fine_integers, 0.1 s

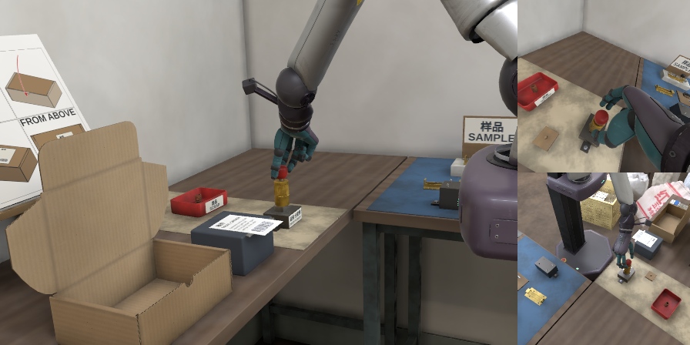R 555 -281 124, 35 0 -94, 1 -100 0, 50, tips 15 15 124, 24 79 125, 5 82 125, -10 41 60, -22 40 54. Base. Camera 94 828 431, 41 -88 -25, -91 -41 -6
55455,-28065,12355,-30898,-85,-5521,5022,1497,1532,12430,2372,7941,12522,546,8166,12476,-986,4119,6005,-2175,4027,5438,0,0,0

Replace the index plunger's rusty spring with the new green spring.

55408,-28051,12487,-30902,-76,-5515,5405,1497,1032,12430,2372,8341,12522,646,8366,12476,-986,4119,6205,-2196,4013,5703,-6,-3,-4
